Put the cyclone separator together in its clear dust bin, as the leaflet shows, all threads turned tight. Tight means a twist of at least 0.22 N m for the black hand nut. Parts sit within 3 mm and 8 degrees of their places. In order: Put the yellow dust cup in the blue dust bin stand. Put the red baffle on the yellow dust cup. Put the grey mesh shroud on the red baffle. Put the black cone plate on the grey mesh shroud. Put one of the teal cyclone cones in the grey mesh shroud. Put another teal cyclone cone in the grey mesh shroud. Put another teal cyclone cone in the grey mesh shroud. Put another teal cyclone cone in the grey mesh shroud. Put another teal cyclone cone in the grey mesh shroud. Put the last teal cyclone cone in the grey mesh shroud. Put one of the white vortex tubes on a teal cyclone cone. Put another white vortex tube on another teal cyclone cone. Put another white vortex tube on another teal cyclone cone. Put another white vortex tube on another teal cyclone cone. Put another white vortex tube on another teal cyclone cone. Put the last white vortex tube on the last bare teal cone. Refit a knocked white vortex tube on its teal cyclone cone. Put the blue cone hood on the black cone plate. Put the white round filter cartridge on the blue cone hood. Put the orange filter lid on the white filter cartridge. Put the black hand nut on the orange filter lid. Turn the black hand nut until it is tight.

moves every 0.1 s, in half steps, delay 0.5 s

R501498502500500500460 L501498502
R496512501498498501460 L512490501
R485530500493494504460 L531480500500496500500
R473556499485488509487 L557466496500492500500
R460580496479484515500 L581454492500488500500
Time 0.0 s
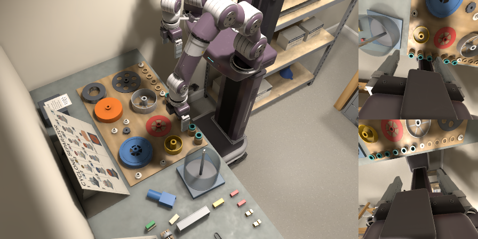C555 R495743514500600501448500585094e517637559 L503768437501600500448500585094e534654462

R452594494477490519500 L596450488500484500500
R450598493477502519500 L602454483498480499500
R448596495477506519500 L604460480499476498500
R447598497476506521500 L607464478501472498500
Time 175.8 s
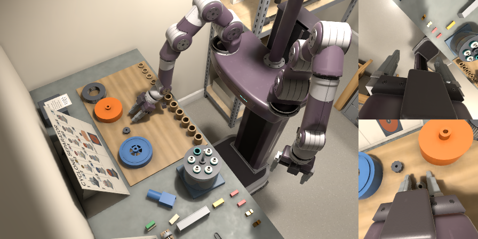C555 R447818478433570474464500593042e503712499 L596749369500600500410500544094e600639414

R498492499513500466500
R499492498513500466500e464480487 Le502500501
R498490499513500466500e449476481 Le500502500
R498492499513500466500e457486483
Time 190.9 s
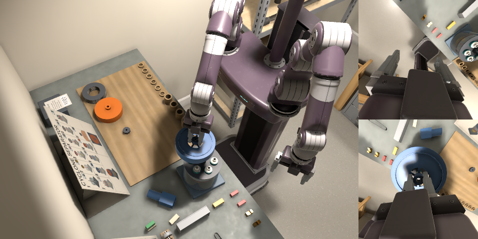C555 R519752402495599484404500528026e539660470 L596749369500600500410500544094e601639414

R501548504
R501554504
R501562504
R501558504
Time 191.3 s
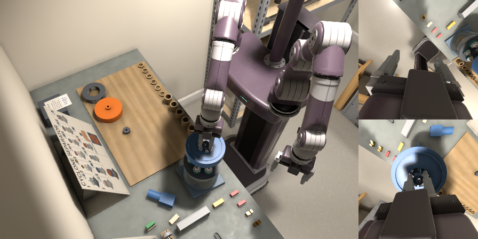C555 R527758401496599484402500522026e542662467 L596749369500600500410500544094e601639414

R501550502
R501534502
R501520504
R501506504
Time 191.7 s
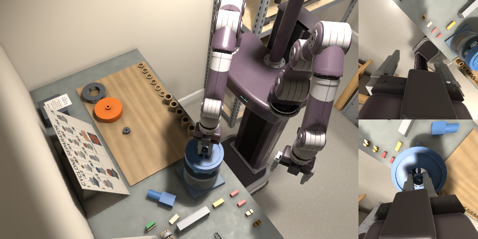C555 R527770401496599483403500522026e541667463 L596749369500600500410500544094e601639414

hold
R501498502
hold
R501500502500502500511
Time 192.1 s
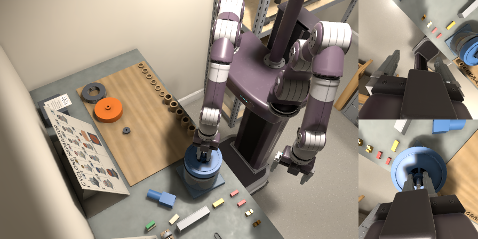C555 R527780401496599483402500522026e541674459 L596749369500600500410500544094e601639414

hold
hold
hold
R501494504
R502476507500498500500
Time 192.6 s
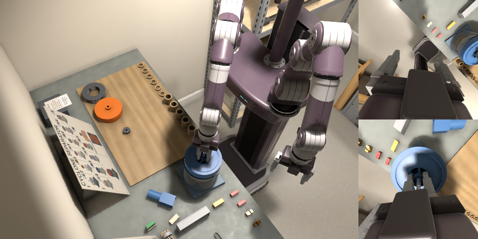C555 R527781401496599483403500523038e541674459 L596749369500600500410500544094e601639414

R503452511
R502422515
R500404525
R482416539498504499500
R461448554498510499511
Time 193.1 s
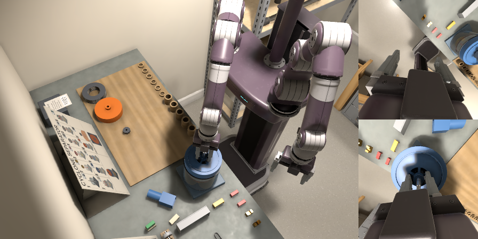C555 R527780401496599484403500523037e541674459 L596749369500600500410500544094e601639414

R441484567498518501500
R427514576498524501500
R420530578498528501500
R420532578497528503500
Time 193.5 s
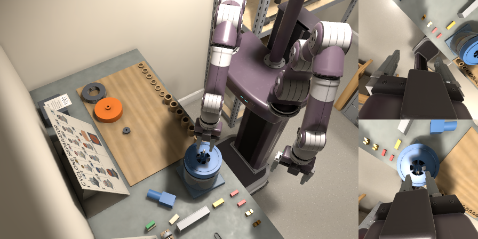C555 R527763405496598483403500522037e542664466 L596749369500600500410500544094e601639414

R419532580495530505500
R419532580495532505500
R419532582497532505500
R419532582497532505500
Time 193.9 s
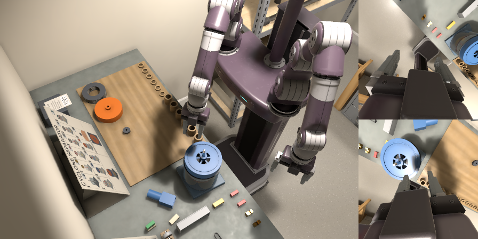C555 R513762419493598481407501536048e538658476 L596749369500600500410500544094e601639414

R419532582497532505500
R417534582497534505500
R416532584497534505500
R416532584498532506500
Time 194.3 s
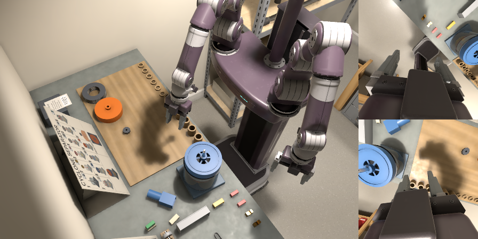C555 R496769434487597479417501555048e530658482 L596749369500600500410500544094e601639414

R416532584498532508500
R418532584498532508500
R418532586498530508500
R418532586498528506500
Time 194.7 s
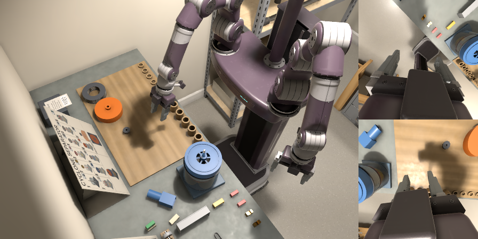C555 R479776451480596480432501573048e521662487 L596749369500600500410500544094e601639414

R417532588498528506500
R417530588498528508500
R417530590498526508500
R417530590498526508500
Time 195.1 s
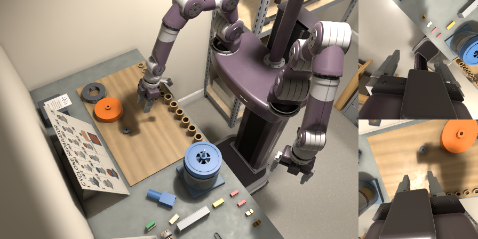C555 R462783467472595484451500587048e511667493 L596749369500600500410500544094e601639414

R419532590498524508500
R419532588500522508500
R419530588500522508500
R421530589500520508500
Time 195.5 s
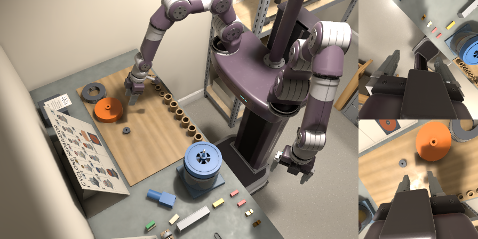C555 R445790483466593489469500595048e500675499 L596749369500600500410500544094e601639414

R422530587500518508500
R422530587500518508500
R423528583500518508500
R428526576500516506500
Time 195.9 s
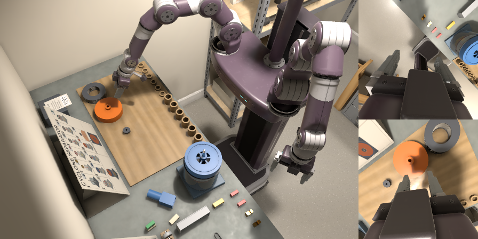C555 R428797500461592494485500599048e491685508 L596749369500600500410500544094e601639414

R448520557500510506500
R468512535501506504500
R485504519501504504500
R496500509
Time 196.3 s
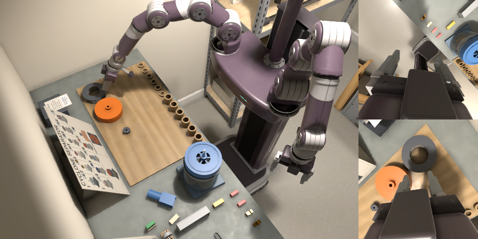C555 R411804517456590499498500600048e483698517 L596749369500600500410500544094e601639414

hold
hold
R500498500
hold
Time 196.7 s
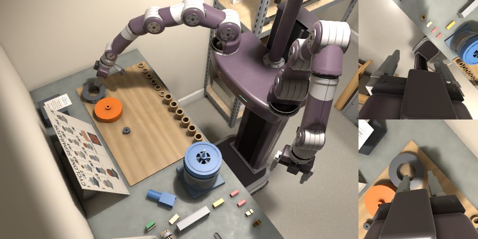C555 R400809527454589502505500600048e479710523 L596749369500600500410500544094e601639414

R500500500
R496514501
R489530501
R483540502
R481540503
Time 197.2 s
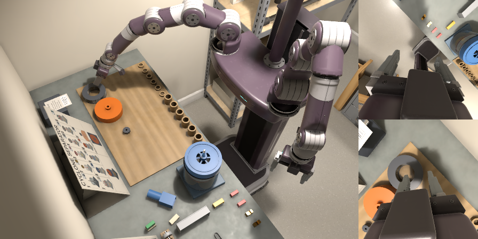C555 R400809528453588502506500600048e479711523 L596749369500600500410500544094e601639414

R485530502
R492518500
R498506499
hold
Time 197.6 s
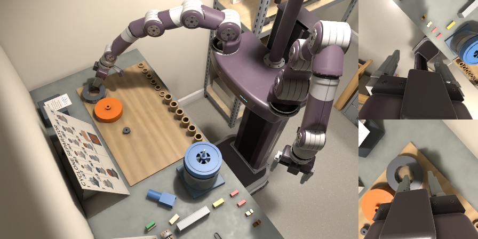C555 R399812528453588502506500600048e478716523 L596749369500600500410500544094e601639414

hold
R502498501500500500460
R502498501500500500460
R502498501500500500460
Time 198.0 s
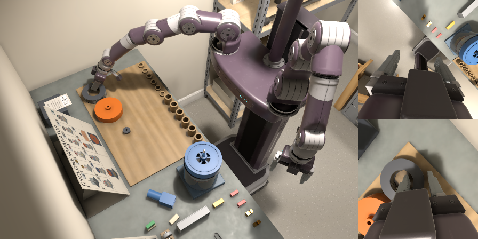C555 R395819528454589502506500600048e478726523 L596749369500600500410500544094e601639414

hold
R502494501
R502476501
R500450500
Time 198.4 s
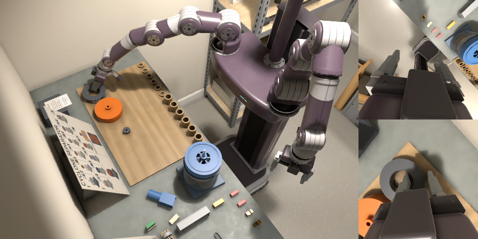C555 R395820528453588502506500600040e478727523 L596749369500600500410500544094e601639414

R502418501500502500500
R505396497
R518394480501498498500
R533404459501494498500
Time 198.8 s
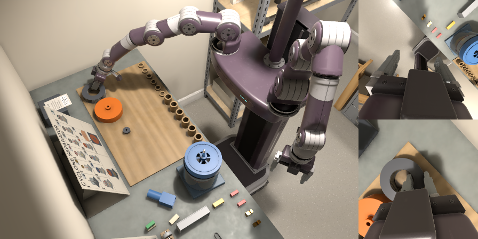C555 R395819528453588503506500600031e478727523 L596749369500600500410500544094e601639414

R553430439501490498500e532412473
R565452424499486498500e540430465
R572466413499482498500e539436461 Le500500500
R572472413501482498500
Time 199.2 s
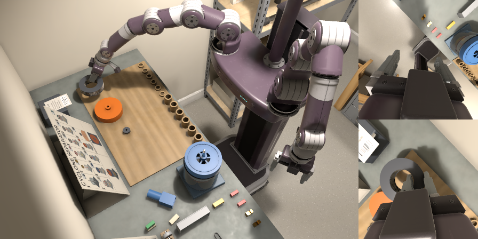C555 R395802528453588503506500600031e478711523 L596749369500600500410500544094e601639414

R575472412500480500500
R575472410498480499500
R575472410499478498500
R575472410499478498500
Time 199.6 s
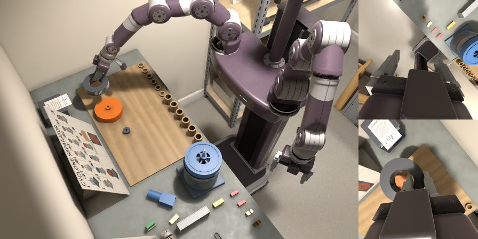C555 R406788514453588499498500600031e485692517 L596749369500600500410500544094e601639414

R573472410499478498500
R573472410501476498500
R576472408500474500500
R576474408498474499500
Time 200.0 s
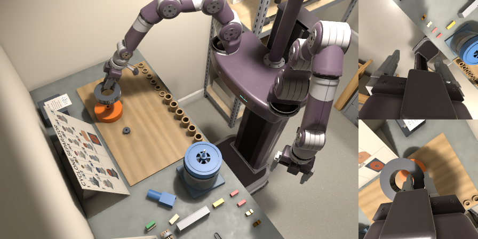C555 R422782496453588493484500599031e493680509 L596749369500600500410500544094e601639414

R578472407499474498500
R578472407501472498500
R578472407500472500500
R578472407498472499500
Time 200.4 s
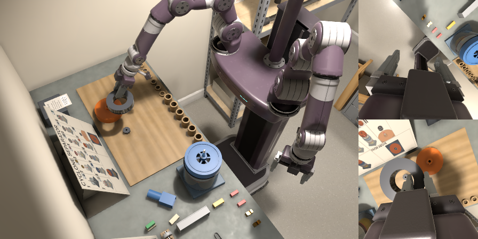C555 R437776478455588485467499595031e502671502 L596749369500600500410500544094e601639414

R580472407499472498500
R580472407499470498500
R580470407498470499500
R580470407500470500500
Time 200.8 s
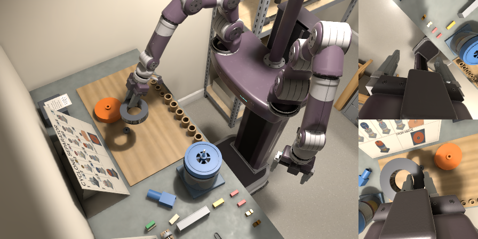C555 R452771460459588477450499586031e512665495 L596749369500600500410500544094e601639414

R579470409500470500500
R579470409498472499500
R578472413499474498500
R573472420499474498500
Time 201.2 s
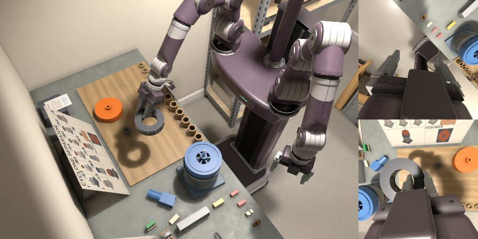C555 R467765441465588469433500574031e520661490 L596749369500600500410500544094e601639414

R554480442499480498500
R534484463498488499500
R517492484498494499500
R508496494
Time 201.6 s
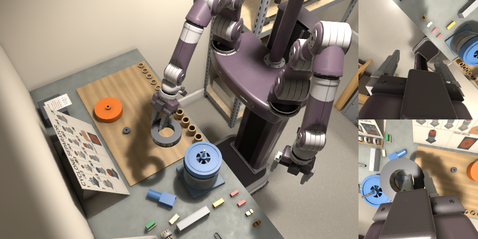C555 R483759423471588463420499560031e528658485 L596749369500600500410500544094e601639414

hold
hold
hold
R522496495500494500500
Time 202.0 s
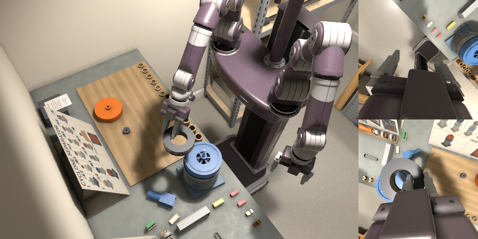C555 R493756412477588460413500550031e532658481 L596749369500600500410500544094e601639414

R544498489500488500500
R567498482500482500500
R580500477500480500500
R583502476501480498500
R573508480499482498500
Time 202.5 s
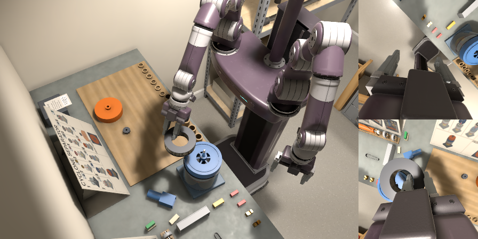C555 R494756411477588459413500549031e532658480 L596749369500600500410500544094e601639414

R549522488499488498500
R524536496
R508550500
R502558501
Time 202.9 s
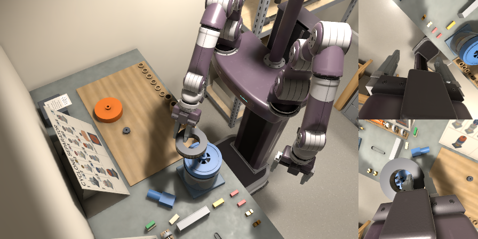C555 R506756407481588457408499539031e537657479 L596749369500600500410500544094e601639414

R501550502
R501536504
R501520504
hold
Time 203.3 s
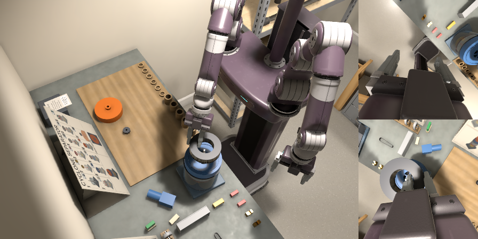C555 R517761404486589456405500531031e540659476 L596749369500600500410500544094e601639414

R501500504
hold
hold
hold
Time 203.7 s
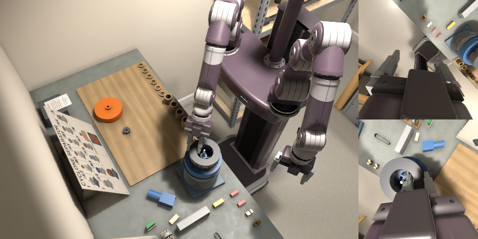C555 R517771404486589456405500531031e539666471 L596749369500600500410500544094e601639414

R501498502
hold
hold
hold
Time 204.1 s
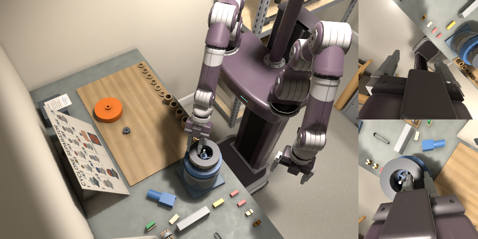C555 R517773404486588455405500531031e539667471 L596749369500600500410500544094e601639414

hold
R499506504500502500500
R497512503
R497514503
R499510502
R501506504
R501506504499500502500
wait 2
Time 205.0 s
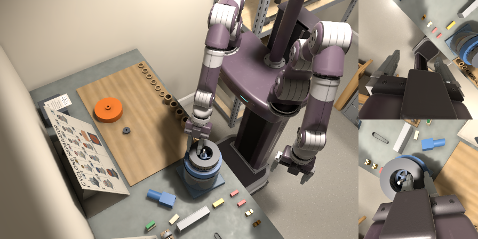C555 R517774404486589456405500531031e538667470 L596749369500600500410500544094e601639414

R499504504e491488479 Le500502500
Re492488481
R497504503
R497504505
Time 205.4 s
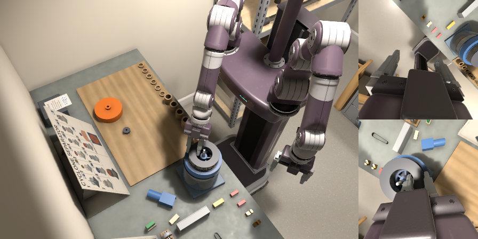C555 R517775404486588455405501532031e538668470 L596749369500600500410500544094e600639414

R495504505
hold
hold
R497506505
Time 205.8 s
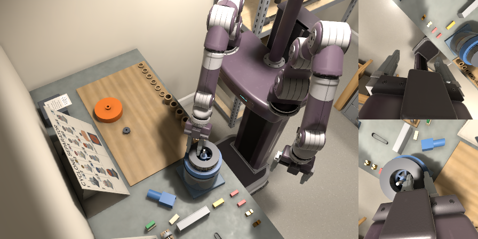C555 R517775404485588455405501532031e538666467 L596749369500600500410500544094e601639414

hold
hold
R497492505
R497482505e496482499 Le500502500
R499482502
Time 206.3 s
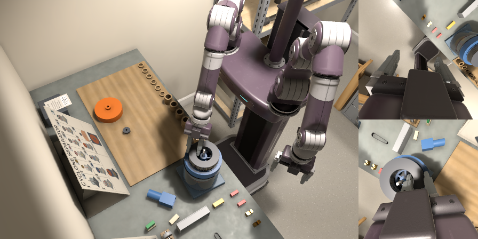C555 R517775404485588455405501532031e538667468 L596749369500600500410500544094e601639414

hold
hold
hold
R501496502e502504507 Le501498498
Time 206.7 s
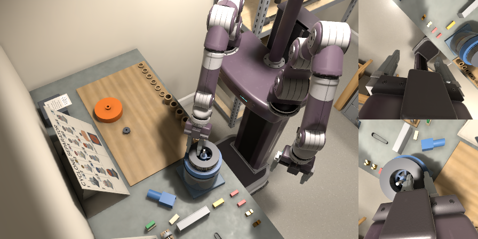C555 R516774404485588455405500532031e537665468 L596749369500600500410500544094e601639414

Re502504507
hold
hold
hold
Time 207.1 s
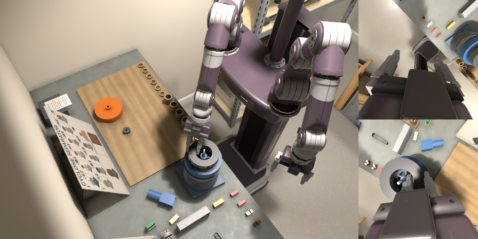C555 R516773404485588456405500532031e537664468 L596749369500600500410500544094e601639415

R501506502
R502512501e496504484 Le500502500
R504514501e498504485
R503512503e499506489
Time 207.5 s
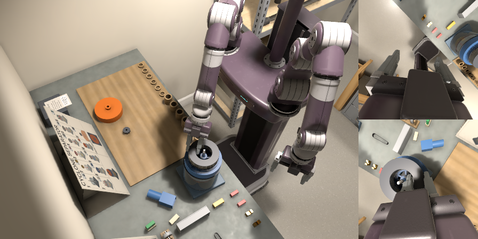C555 R516773404485588456405500532031e538665469 L596749369500600500410500544094e601639414

hold
R501502504
hold
hold
R501502504500500500513
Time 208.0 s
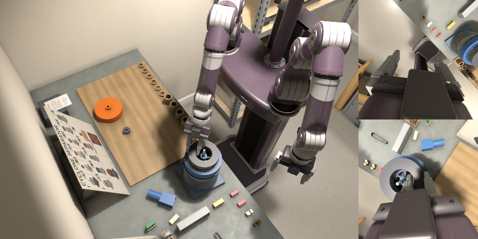C555 R516775404485588456405500532031e537665466 L596749369500600500410500544094e601639415

hold
hold
hold
R499496502
